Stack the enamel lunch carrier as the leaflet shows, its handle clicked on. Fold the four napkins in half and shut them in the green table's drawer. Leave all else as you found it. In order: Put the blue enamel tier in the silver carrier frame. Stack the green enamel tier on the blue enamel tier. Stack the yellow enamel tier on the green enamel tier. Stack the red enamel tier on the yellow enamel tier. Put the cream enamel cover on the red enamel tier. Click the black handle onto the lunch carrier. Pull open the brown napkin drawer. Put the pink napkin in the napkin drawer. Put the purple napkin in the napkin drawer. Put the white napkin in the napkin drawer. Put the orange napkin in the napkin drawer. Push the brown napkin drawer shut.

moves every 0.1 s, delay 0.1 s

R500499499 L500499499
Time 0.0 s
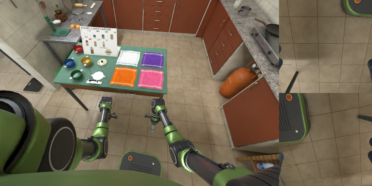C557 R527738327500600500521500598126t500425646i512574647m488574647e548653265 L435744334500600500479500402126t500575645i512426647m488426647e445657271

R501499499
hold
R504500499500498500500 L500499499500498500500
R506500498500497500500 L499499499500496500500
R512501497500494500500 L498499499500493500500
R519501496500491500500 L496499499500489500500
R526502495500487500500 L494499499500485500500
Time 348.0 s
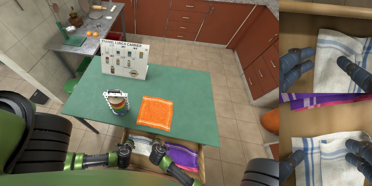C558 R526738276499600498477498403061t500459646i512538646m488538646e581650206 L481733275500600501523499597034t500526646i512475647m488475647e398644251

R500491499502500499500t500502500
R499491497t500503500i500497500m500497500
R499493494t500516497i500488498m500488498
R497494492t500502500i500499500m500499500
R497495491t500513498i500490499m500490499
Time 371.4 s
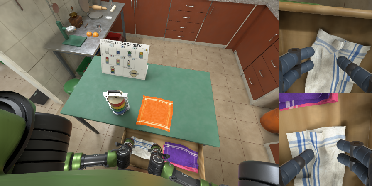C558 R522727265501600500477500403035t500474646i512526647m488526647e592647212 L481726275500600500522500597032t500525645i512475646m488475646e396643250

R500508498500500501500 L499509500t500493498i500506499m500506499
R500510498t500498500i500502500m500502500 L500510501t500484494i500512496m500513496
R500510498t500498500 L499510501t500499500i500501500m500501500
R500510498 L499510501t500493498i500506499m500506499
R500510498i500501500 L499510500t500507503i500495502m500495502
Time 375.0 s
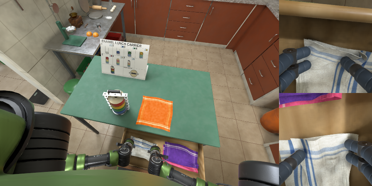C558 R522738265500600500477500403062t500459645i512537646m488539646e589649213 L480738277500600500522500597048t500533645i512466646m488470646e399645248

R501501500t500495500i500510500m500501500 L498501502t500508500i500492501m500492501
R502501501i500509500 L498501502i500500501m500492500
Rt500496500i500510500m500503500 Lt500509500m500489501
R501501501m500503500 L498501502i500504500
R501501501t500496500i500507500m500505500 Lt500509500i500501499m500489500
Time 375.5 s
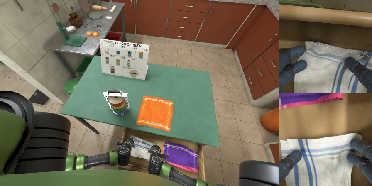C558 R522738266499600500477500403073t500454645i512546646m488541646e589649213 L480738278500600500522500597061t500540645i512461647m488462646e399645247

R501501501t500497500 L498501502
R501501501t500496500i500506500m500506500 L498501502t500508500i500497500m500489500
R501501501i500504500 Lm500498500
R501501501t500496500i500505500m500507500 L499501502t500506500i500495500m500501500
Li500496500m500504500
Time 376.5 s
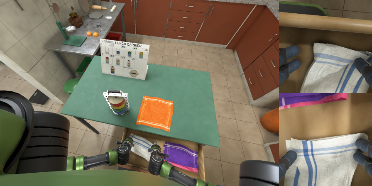C558 R523738267499600500477500403084t500450645i512552646m488549647e589649212 L479738279500600500522500597082t500553645i512452646m488454646e400645244

Rt500531495i500474498m500476498 Lt500497501
R501501500t500522496 Lt500496500
Rt500512498i500484499m500487499 Lt500495500
Rt500504501i500491500m500492500 Lt500495500
Rt500500502 Lt500496500
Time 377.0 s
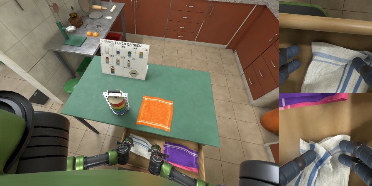C558 R523738267499600500477500403030t500478642i512526645m488525645e589649212 L479738279500600500522500597078t500549645i512453646m488454646e399645244

Ri500497501m500498501 Lt500496500
Rt500499501
Rt500499501
hold
Rt500499501
Ri500500501
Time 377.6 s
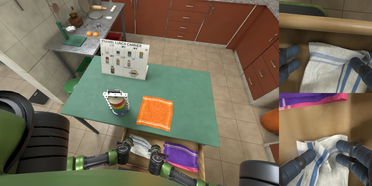C558 R523738267500600501477500403030t500477645i512524646m488523646e589649212 L479738279500600500522500597075t500546645i512453646m488454646e399645244

hold
Lt500499500
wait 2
Rt500494501i500505501m500505501 Lt500500501
Rt500482502i500516502m500517502
Rt500473501i500526501m500527501
Rt500474500i500526500m500526500 L500501500
Ri500524498m500523498
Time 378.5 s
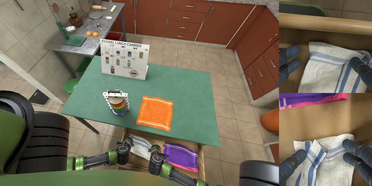C558 R523738267499600500478500403072t500453646i512542647m488543648e589649212 L479738279500600501522499597076t500546646i512453646m488454646e399645244

Rt500493499i500518498m500517498
Ri500513498m500512498 Lt500501499
Ri500507499
Rt500504500i500496501m500497500
Rt500515500i500484502m500485502 Lt500501500
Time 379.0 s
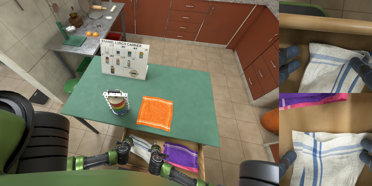C558 R523738267499600500477500403095t500447646i512560645m488559645e589649212 L479738279500600501522499597076t500547645i512453646m488454646e399645244

Rt500525498i500475501m500475501
Rt500526497i500473500m500475500
Rt500517497i500479499m500481499
Rt500509499i500485499m500487499
Ri500491499m500492499
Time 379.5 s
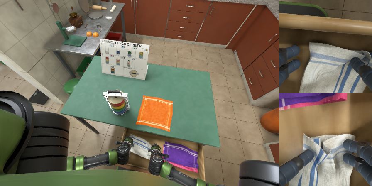C558 R524736267499600500478500402038t500475643i512531646m488531646e591646213 L480736279500600500522500598076t500547645i512453646m488454646e401642244

Rt500501501i500494500
Rm500497500
Rt500499501 Lt500501500
Ri500499501m500499501
Rt500499501i500500501 Lt500501501
Rt500499501
Lt500501501
hold
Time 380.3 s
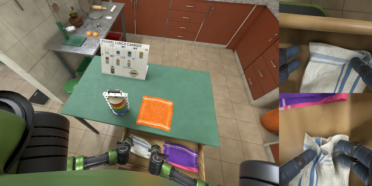C558 R524736267499600500478500402034t500475645i512525646m488526646e591646213 L480736279500600501522499598076t500547646i512453646m488454646e401642244

R500500500 L500500500
R500499500 L500499500t500501500
R500496500 L500496500
R500492500 L501493500
R500489500 L501490500t500500499
R500488500t500498500i500501500m500501500 L500488500
R500488500t500489500i500509500m500509500 L500487500
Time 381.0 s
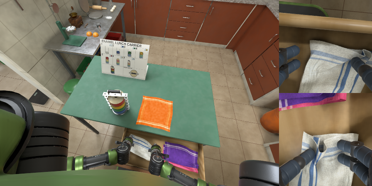C558 R523735267500600501477500403034t500475645i512526646m488525646e590648211 L479736279500600500522500597077t500548646i512453646m488454646e399644243

R500488500t500481500i500518500m500518500 L500487500t500499500i500501500m500501500
R500488501t500475500i500524500m500525500 L501488499t500490500i500508500m500508500
R500488501i500519500 L501488499t500495500i500505500m500505500
R501488502 L502488499t500496500
R501488502 L502488499t500485498i500512499m500512499
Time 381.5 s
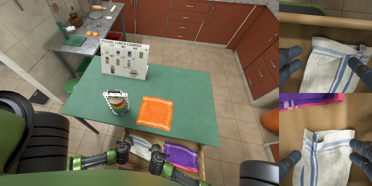C558 R523731267499600501477501403083t500449645i512549647m488549647e591648210 L479731279500600500522500597066t500542645i512458646m488459646e397643244

R501488502 L502489499t500497500i500504500m500503500
R500490502 L502490499
R500493501 L502493500
R500496501 L501496500
hold
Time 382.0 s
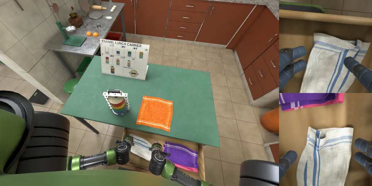C558 R523726268499600501477500403087t500447645i512551646m488552646e591647209 L480727279500600500523500597058t500538645i512463646m488463646e396643244

L500499500t500501500
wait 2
R500499500 L500499500
hold
R501497500 L501497500
R501495500t500504500i500497500m500496500 L501494500t500499500i500501500m500501500
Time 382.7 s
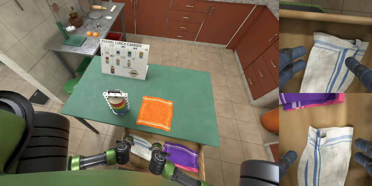C558 R523726268499600501477500403087t500447645i512551646m488552646e591647209 L480726279500600500522500597059t500539645i512463646m488462646e396643244

R502490501t500511500i500492500m500492500 L502490500
R503487501t500504500i500497500m500496500 L503487500
R505483501t500504500i500495500m500495500 L505483500t500495500i500504500m500504500
R505480501t500511499i500491500m500491500 L505480501t500498500i500502500m500502500
R506478502t500504500i500496500m500496500 L506478501t500492499i500506500m500506500
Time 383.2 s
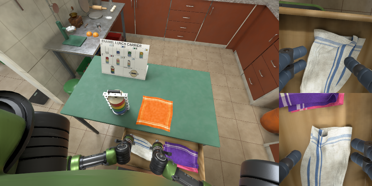C558 R525720269499600501477501403071t500456645i512544646m488544646e592646207 L481720279500600500523500597054t500536645i512465646m488465646e396642244

R506478502t500505500i500495500m500495500 L506477501t500499500i500501500m500501500
R507477504t500503500i500495500m500495500 L507477502t500501500
R507477505t500505500 L507476504
R509476508i500495500m500495500 L509476507i500499500
R511476511t500506500i500495500m500495500 L512475510
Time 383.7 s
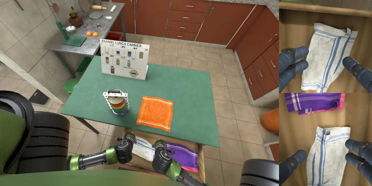C558 R527711270499600501477500403056t500464645i512537647m488537646e593644202 L484711280500600500522500597052t500535645i512466646m488466646e397643243

R514475514t500517496i500486498m500486498 L515475514
R515474518t500505500i500496500m500496500 L516475517
R516474520t500496501i500502500m500502500 L518475520
R517475523i500506501m500506501 L518476522
R517478525 L518478525
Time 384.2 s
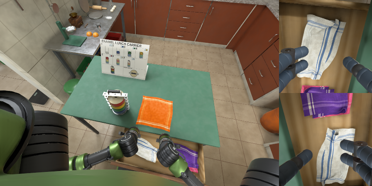C558 R534700278499600500477500403048t500468645i512532646m488532646e584644193 L491700287500600500523500597052t500536645i512466646m488466646e406648240

R516481528 L518481527
R515485532 L516485531
R514488536 L515488535
R513491539 L514491539
R513494541 L513493541
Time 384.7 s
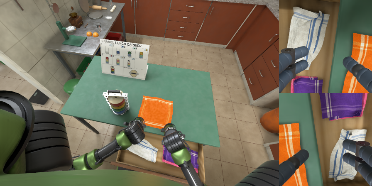C558 R542691291499600500478500402051t500466646i512534647m488534647e570647195 L499692301500600500522500598052t500536645i512466646m488466646e423651240

R512495542 L513495542
R512496542 L512496542
R510497540 L511497540
R510498538 L510498538
R509499536 L509499536
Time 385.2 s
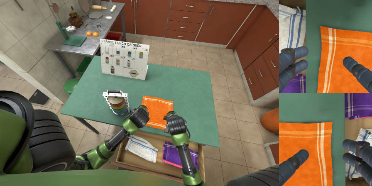C558 R545692308499600500477500403051t500465646i512534647m488534647e558655208 L503693317500600500523500597052t500536645i512466646m488466646e435657246

R508500533500500500500 L508500534
R507500531 L507500531
R506501529 L506501529
R505501528 L506502528
R505502527 L505502527
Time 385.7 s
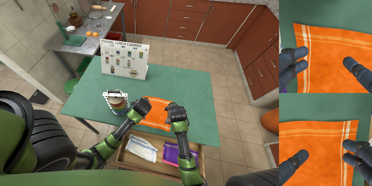C558 R548693321499600500477500403051t500465646i512534647m488534647e555657220 L506693331500600500523500597052t500536645i512466646m488466646e444658253

R504502525 L505502525
R504502522 L504501521
R503501517 L503501516
R503500511 L502500512
R501500506 L502500507
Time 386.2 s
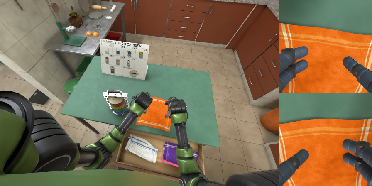C558 R550694330499600500477500403051t500465646i512534647m488534647e554658229 L508694339500600500523500597052t500536645i512466646m488466646e449657258

hold
R500500501
R500499500
hold
L499500499
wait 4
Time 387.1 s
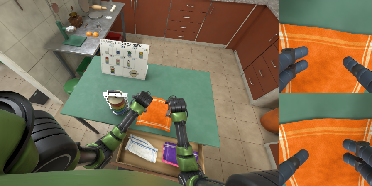C558 R551694331499600500477500403051t500465646i512534647m488534647e554658229 L508694340500600500523500597052t500536645i512466646m488466646e450657259

R499499498
hold
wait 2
R500501499 L500501499
R500503499 L500503499
R500510500 L500510500
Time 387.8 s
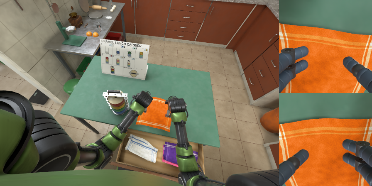C558 R550694331499600500477500403051t500465646i512534647m488534647e554658229 L509694340500600500523500597052t500536645i512466646m488466646e450657259

R500516500 L500516500
R500523500 L500522501
R500526500500500499500 L500524501
R500524500 L500524501
R499521500 L500521501
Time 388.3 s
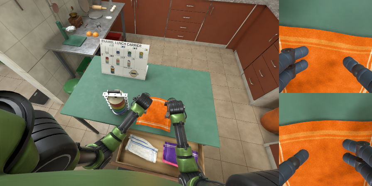C558 R551703331500600500477500403051t500465646i512534647m488534647e554658228 L509703341500600500523500597052t500536645i512466646m488466646e449657258

R499516499 L500516501
R499512499 L500511500
R500508499 L500508499
R500507499 L500507499
R500506499 L500506499
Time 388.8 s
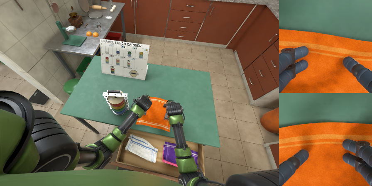C558 R550708331500600500477500403051t500465646i512534647m488534647e554658228 L509708341500600500523500597052t500536645i512466646m488466646e449657258

R500506499 L499506499
hold
R500503499
Rt500499500 L500502500
hold
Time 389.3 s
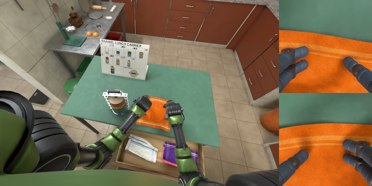C558 R551709331500600500477500403051t500466645i512534646m488534646e554658228 L509710342500600500523500597052t500536645i512466646m488466646e449657259

Li500499501
hold
Li500499501m500499501
hold
Rt500505500i500495500m500495500 Lt500495500i500505500m500505500
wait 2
Rt500505500m500495500 Lt500495500i500505500m500505500
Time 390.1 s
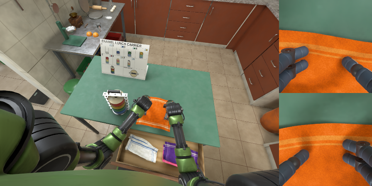C558 R551709331500600500477500403049t500467646i512534647m488532646e554658228 L509709342500600500523500597049t500533645i512467647m488467647e449657259

Rt500505500i500495500m500495500 Lm500505500
Rt500505500i500499500 Lt500495500i500501500m500501500
Rt500505500m500495500 Lt500495500
Rt500505500i500501500 Lt500495500
Rt500506500m500499500 Lt500495500i500501500
Rt500502500i500499500 Lt500495500i500501500m500501500
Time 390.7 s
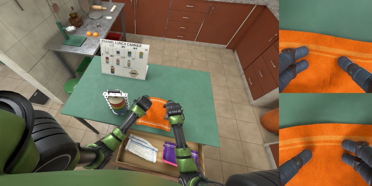C558 R551709332500600501478501403044t500472646i512533647m488532647e554658228 L509709342500600500523500597043t500526646i512466647m488466647e449657259

Rt500516495i500487498m500487498 Lt500495500i500501500
Rt500530487i500476494m500475493 Lt500495500i500501500
Rt500538479i500468489m500466488 Lt500493498i500506499m500506499
Rt500528484i500473490m500469489 Lt500478491i500518496m500518496
Rt500516492i500481493m500480493 Lt500466481i500530491m500529491
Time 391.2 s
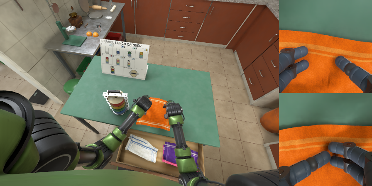C558 R551710331500600500477500403000t500504631i512507639m488506639e554658228 L509710342500600500523500597031t500517644i512468646m488471646e449657259

Rt500483514i500508507m500509507 Lt500467480i500533489m500530489
Ri500507507m500508507 Lt500478488i500524492m500523492
Rt500486511i500505505m500505505 Lt500488496i500517495m500516495
Rt500496505i500501503m500501503 Lt500488496
Rt500501502i500499502m500499502 Lt500487493i500517493m500517493
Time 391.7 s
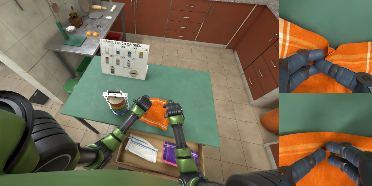C558 R551710331500600501477501403000t500492644i512509645m488510646e554658228 L509710341500600500523500597000t500495635i512490642m488491642e449657258

Rt500502501i500497501m500497501 Lt500485491i500519491m500518491
Rt500504500i500496500m500496500 Lt500484490m500519491
Rt500505500i500495500m500495500 Li500519491
Rt500501500i500495500m500495500 Lm500519491
Rt500499500i500495500m500495500 Lt500483489i500521490m500520490
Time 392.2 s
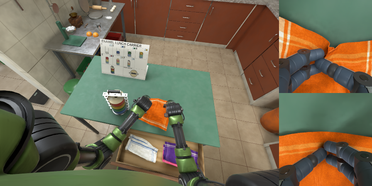C558 R551709332500600501478501403000t500494646i512506647m488506647e554658228 L509710342500600500523500597000t500494636i512490643m488491643e449657259

Ri500494500m500495500
Rt500507497i500496498m500496498 Lt500483488
R500500499t500501499i500504499m500504499 L499500499t500482487i500522489m500521489
R500497500t500487500i500517500m500517500 L498498500
R500493499t500477500i500525500m500522500 L498496500
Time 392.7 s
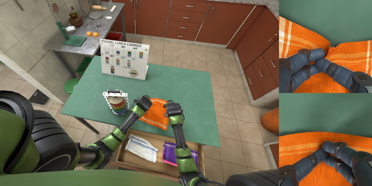C558 R551709332500600500477500403000t500492645i512507646m488507646e554658228 L509709342500600500523500597000t500493637i512490644m488491643e449658259

R499490499t500477500i500522500m500522500 L498494499m500521489
R499489499t500486500i500514500 L499493498m500522489
R499489499m500508500 L500492498t500481486i500522488
R500490499 L500492499
R500491500 L500493500m500522488
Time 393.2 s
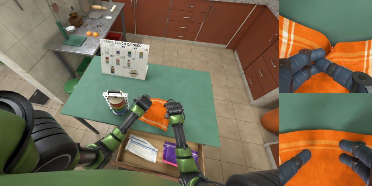C558 R551705331500600500478500403042t500469646i512529647m488529646e554658228 L509707341500600500523500597000t500491636i512493643m488495643e449657258

R500493499 L500494500t500483487i500520489
R500494499 L500495500i500519490
L500495499t500513509i500495504m500496504
L500496499t500511509i500497504m500497504
L500497499t500513508i500499503m500498503
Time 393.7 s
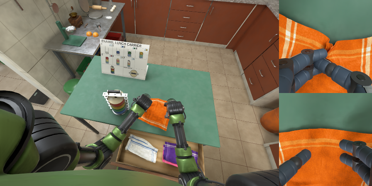C558 R551703331500600500477500403043t500469646i512529647m488529646e554658228 L509705341500600500523500597000t500494640i512492645m488493645e449657258

L499497499t500511506i500502501m500502501
Lt500509504m500501500
Lt500506503i500501499m500501499
L500500499t500507503i500500499m500500499
hold
Lt500507503
L499499499t500507503i500499500m500499500
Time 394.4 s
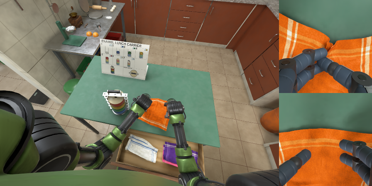C558 R551703331500600500477500403043t500469646i512529647m488529646e554658228 L509704341500600500523500597000t500497640i512494646m488495646e449657258

hold
R499501499 L499499499t500507503
R498504500 Lt500508503
R497507500
R496509500
R497509500 Li500498501m500498501
R498508500
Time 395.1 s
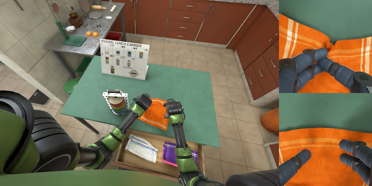C558 R550705331500600500477500403043t500469646i512529647m488529646e554658228 L509704341500600500523500597000t500498640i512494646m488495646e449657258

R499507500 Lm500497501
R499506499 Lt500507503
R499506499 Lt500507503
R500505499 Lt500507503i500498500
R500504499 Lt500507503m500497501
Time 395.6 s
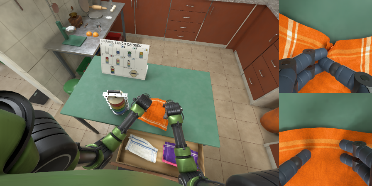C558 R549709331500600500478500403043t500469646i512529647m488529646e554658228 L509704341500600500523500597000t500499640i512494646m488495646e449657258

R500503499
Lt500499499i500502499m500501499
Lt500484491i500514493m500514493
Lt500472481i500524486m500524486
Lt500473479i500524485m500524485
